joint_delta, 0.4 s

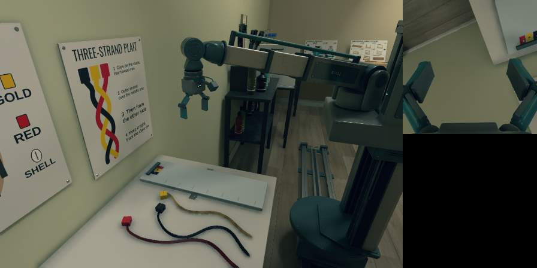R joints -36 101 140 140 -1 -101 58, 635 428 972, 0 -1 -100, 37 93 -1, 96. Torso joints 567. Base. Camera 317 1155 1271, 34 -84 -43, -93 -37 -2

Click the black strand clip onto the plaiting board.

R421454537537507546627500 B500500500
